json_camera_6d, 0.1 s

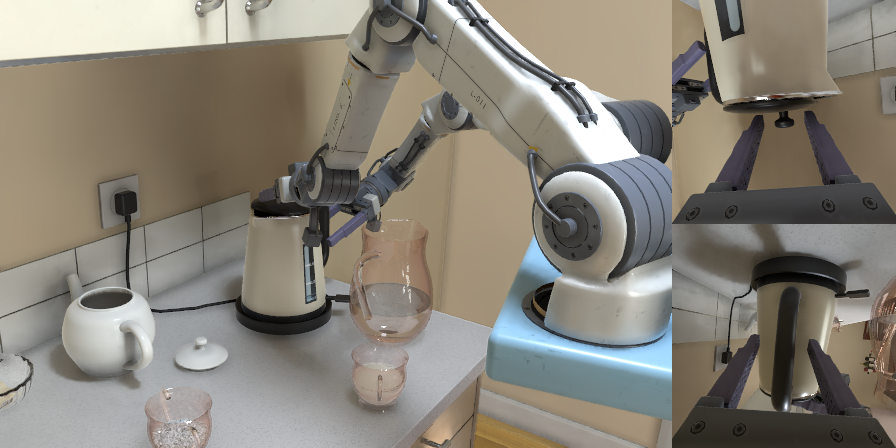R -31 22 1366, -66 54 -52, 72 25 -65, 60. L -97 -51 1224, -38 5 92, -92 11 -39, 50. Camera 594, 3 -94 -33
{"right": {"position": [-0.031, 0.022, 1.366], "rotation": [0.219, 0.804, 0.553, 0.719, 0.250, -0.648], "gripper": 0.060}, "left": {"position": [-0.097, -0.051, 1.224], "rotation": [0.119, 0.993, -0.004, -0.916, 0.108, -0.386], "gripper": 0.050}}

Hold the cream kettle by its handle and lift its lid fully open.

{"right": {"position": [-0.031, 0.022, 1.366], "rotation": [0.219, 0.804, 0.553, 0.719, 0.250, -0.648], "gripper": 0.020}, "left": {"position": [-0.097, -0.051, 1.224], "rotation": [0.121, 0.993, -0.004, -0.916, 0.110, -0.387], "gripper": 0.010}}
